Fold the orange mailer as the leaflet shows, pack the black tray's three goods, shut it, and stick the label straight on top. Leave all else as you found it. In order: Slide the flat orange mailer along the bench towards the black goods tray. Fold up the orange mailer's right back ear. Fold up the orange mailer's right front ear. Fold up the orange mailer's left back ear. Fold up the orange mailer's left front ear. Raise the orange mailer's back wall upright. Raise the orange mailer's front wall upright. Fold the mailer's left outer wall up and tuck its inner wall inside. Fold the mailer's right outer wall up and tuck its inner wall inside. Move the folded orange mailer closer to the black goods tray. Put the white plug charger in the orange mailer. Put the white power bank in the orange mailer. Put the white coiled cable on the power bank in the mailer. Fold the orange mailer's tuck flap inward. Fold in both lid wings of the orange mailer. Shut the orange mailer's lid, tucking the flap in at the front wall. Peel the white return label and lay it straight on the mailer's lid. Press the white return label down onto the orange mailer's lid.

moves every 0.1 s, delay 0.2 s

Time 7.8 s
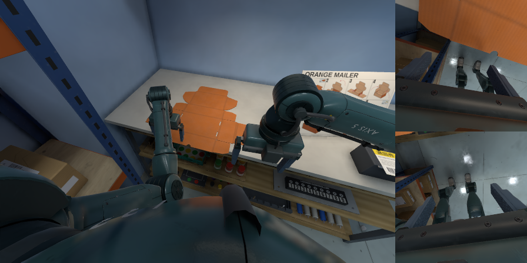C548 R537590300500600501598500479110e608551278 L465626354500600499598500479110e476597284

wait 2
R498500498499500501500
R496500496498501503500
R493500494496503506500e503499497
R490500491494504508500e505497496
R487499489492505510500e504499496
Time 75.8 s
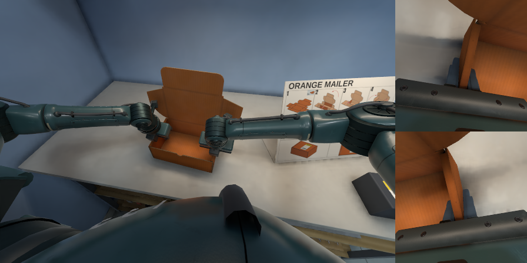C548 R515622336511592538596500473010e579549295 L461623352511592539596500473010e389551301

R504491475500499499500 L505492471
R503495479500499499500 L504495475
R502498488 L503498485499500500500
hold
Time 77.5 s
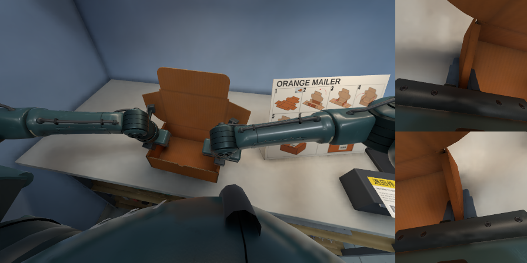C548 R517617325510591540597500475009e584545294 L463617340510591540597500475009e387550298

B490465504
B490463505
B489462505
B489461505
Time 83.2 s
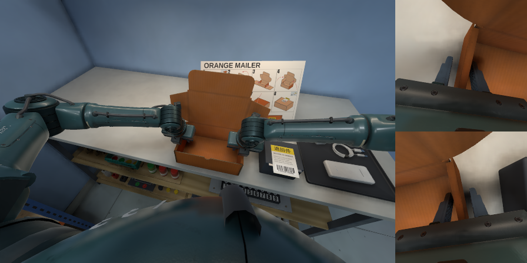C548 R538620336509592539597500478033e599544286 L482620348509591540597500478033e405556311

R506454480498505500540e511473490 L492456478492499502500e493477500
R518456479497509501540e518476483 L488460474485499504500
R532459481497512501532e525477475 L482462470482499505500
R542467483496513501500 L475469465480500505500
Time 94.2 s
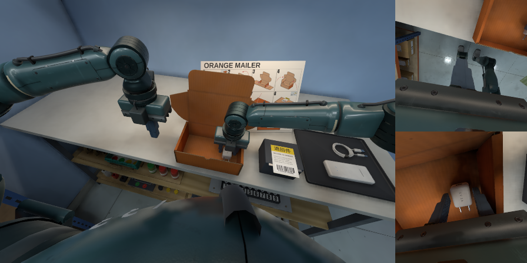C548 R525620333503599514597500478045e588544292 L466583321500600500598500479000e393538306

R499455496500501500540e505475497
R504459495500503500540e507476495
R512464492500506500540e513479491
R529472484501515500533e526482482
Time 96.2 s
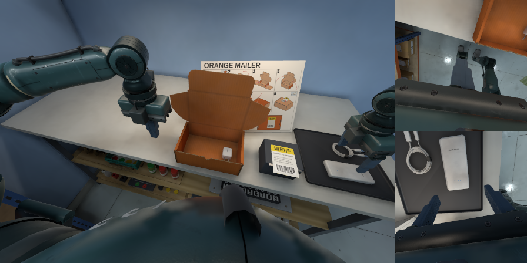C548 R618600314524597497490499401088e629533245 L466583321500600500598500479000e393538306

R517525501501501499500e499506503
R504515501
hold
R499500501
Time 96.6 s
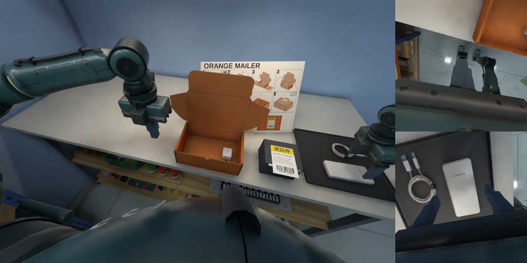C548 R635612314525597494479500402088e629537245 L466583321500600500598500479000e393539306

hold
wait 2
R499510499500500500497
R499519497
R499524497
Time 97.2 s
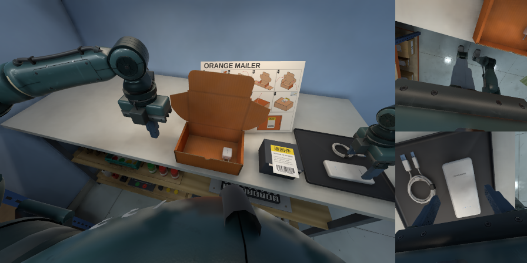C548 R635612315525597495479500402088e629537245 L466583321500600500598500479000e393539306

R500522499
R500517500
R500511500500500500475
R500506500
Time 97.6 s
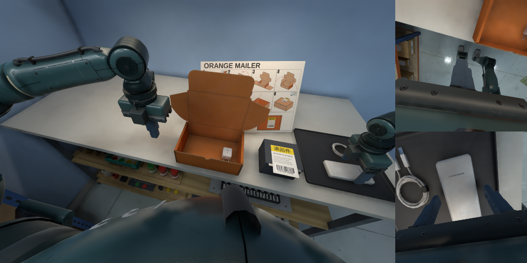C548 R634621314525597495479500402085e629540247 L466583321500600500598500479000e393539306

R500502500
hold
R500499500
R500493500
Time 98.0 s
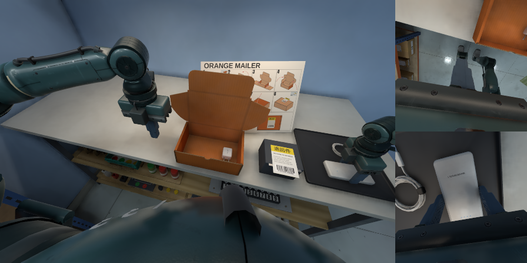C548 R634624314525597495479500402068e628541247 L466583321500600500598500479000e393539306

R500485500
R499476501
R498470501500499500500e503488494
R492461501500493500500e502485491
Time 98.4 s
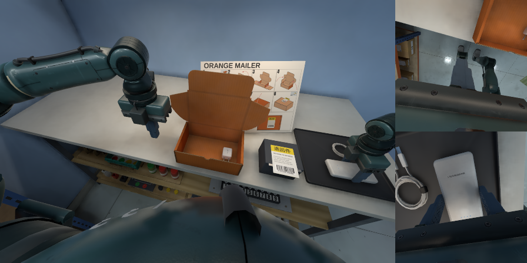C548 R634621314525597495479500402068e629540246 L466583321500600500598500479000e393539306

R484456500500485500500e503486489
R476462501500473500500e503490487
R472472502500463501500e503492486
R469482502499458501500
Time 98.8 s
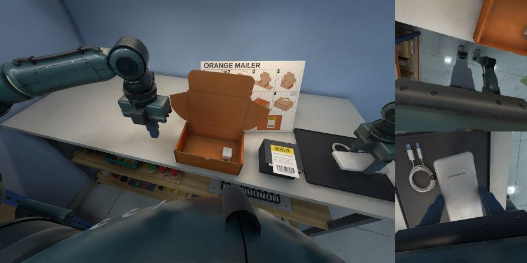C548 R630604314526597499494501400068e630535243 L466583320500600500598500479000e393539306

R467485502500456501500
R465488502500456500500
R464489502500456500500
R464489502500457501500
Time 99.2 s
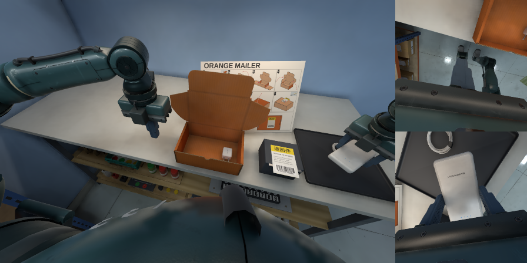C548 R616596315522597514553500415068e631533237 L466583321500600500598500479000e393539306

R463489502500457501500e500495498
R462489501500456500500
R461488501500456500500
R460488501500456501500
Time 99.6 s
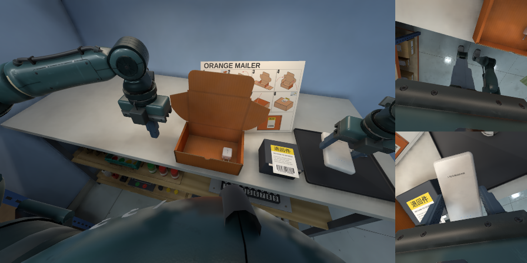C548 R601592315510597524593500464068e631533235 L466583321500600500598500479000e393539306

R458488500500456501500
R456487500500456501500e496493516
R453485501501456501500e493489522
R449484502501456500500
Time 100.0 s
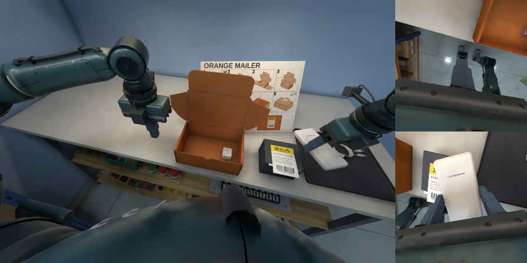C548 R583587315493597524596500527068e630531238 L466583321500600500598500479000e393539306

R446482503500457500500
R443482504500460500500
R442481506500464501500
R442481507500469501500e472487544
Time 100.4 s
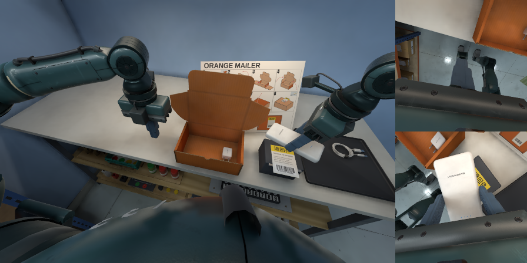C548 R561580316480597516562500578068e626527250 L466583321500600500598500479000e393539306

R445481508500476500500e470487541
R457485508501486500500e474490531
R472490506501494501500e481491519
R487495503e491495508
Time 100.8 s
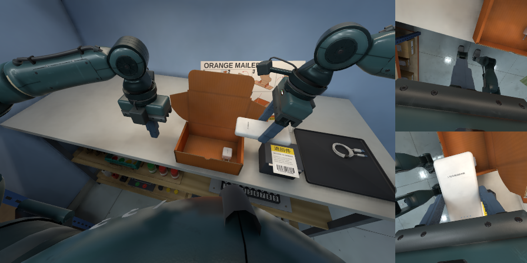C548 R540574318476597507528500596068e615522269 L466583321500600500598500479000e393538306

R496498500500500500500
hold
hold
R489508505
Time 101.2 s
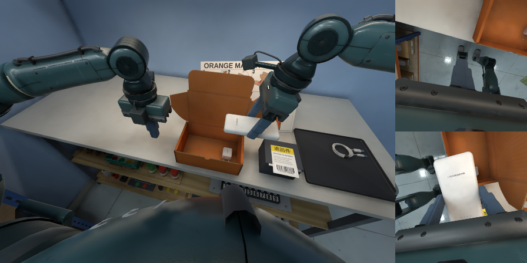C548 R532571319475597506523500597068e610520274 L466583321500600500598500479000e393539306

R475518510
R460526515
R451528518
R447528520e453509533
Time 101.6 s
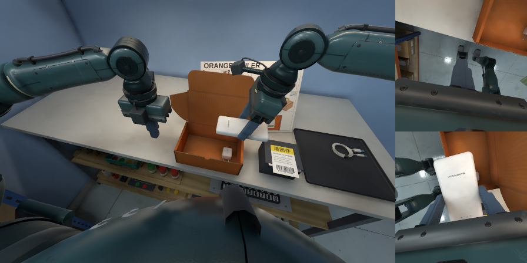C548 R525576322475597506523500597068e606521279 L466583321500600500598500479000e393539306

R450529521
R464540521
R480551519
R493554513e485529508
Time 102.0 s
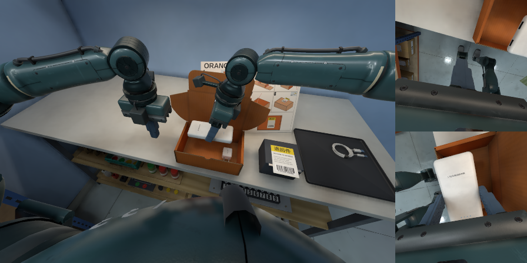C548 R504589330475597505522500597068e588526292 L466583321500600500598500479000e393539306

R499549508e491523505
R502543504
R503537502
R502529501
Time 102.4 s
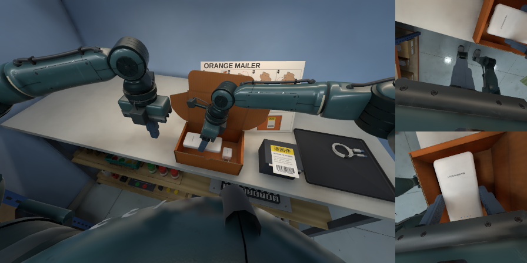C548 R500609335475597505523500597068e579538296 L466583321500600500598500479000e393539306

R500523500
R500516500
R500510500
R501504500
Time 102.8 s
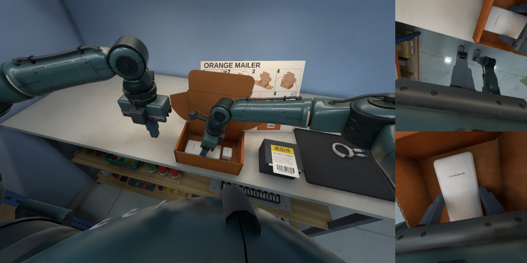C548 R501623336475597506523500597068e578545296 L466582321500600500598500479000e393538306

R500503499500500500514
hold
R500502500
hold
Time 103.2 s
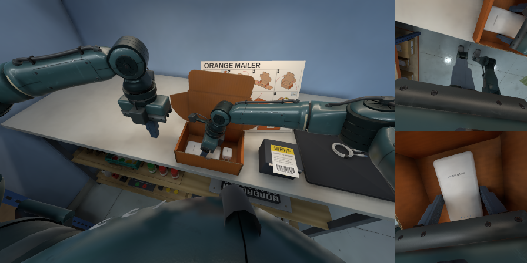C548 R501625336475597506523499597076e577547296 L466583321500600500598500479000e393538306

hold
hold
R500493500
R500485500
R500471499
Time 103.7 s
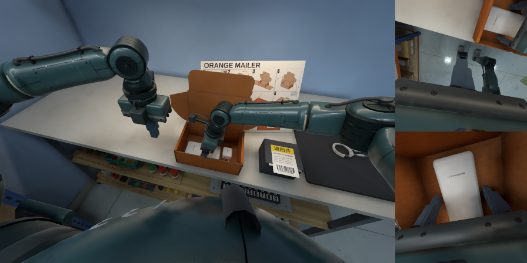C548 R501625336475597506523500597082e577547296 L466583321500600500598500479000e393538306

R499461497e505475500
R499455497
R500455496500500500507
R505460494499502500500
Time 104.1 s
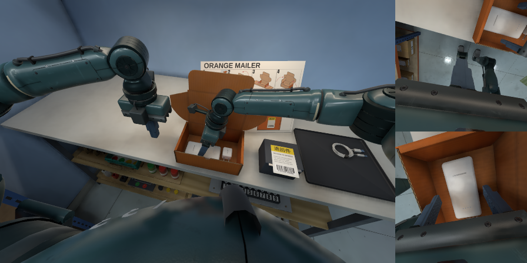C548 R501614335475597506523500597082e579541296 L466583321500600500598500479000e393539306

R512464491499505500500
R527472483499516499500e528474485
R543479475500529498500
R554489471499536498500
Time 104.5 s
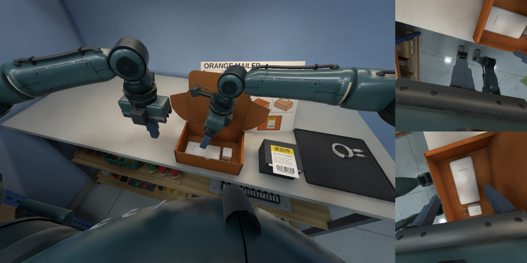C548 R504595332475597507528500596089e584532294 L466583320500600500598500479000e393539306

R558498472498538498500
R560504476498538498500
R562507480498538498500e540496462
R564507486498538499500e535498461
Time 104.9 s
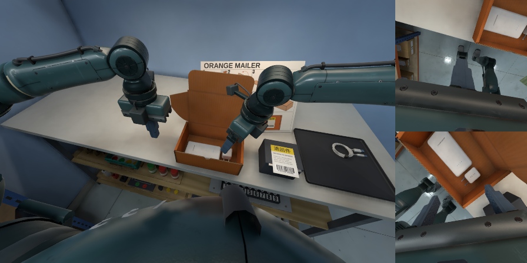C548 R527591321484597517572500570089e601523283 L466583321500600500598500479000e393539306

R564507492498537499500
R564506498498536499500
R565505504498534499500
R565505509498533500500
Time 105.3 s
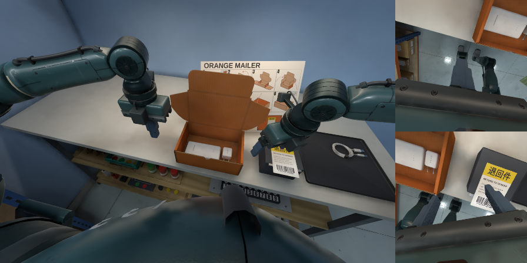C548 R550594316494598520596500529089e617522266 L466583321500600500598500479000e393539306

R564505512498532500500e512505477
R562504514498531500500e508502483
R562503516498531500500e505502489
R562504517498530500500e503504494
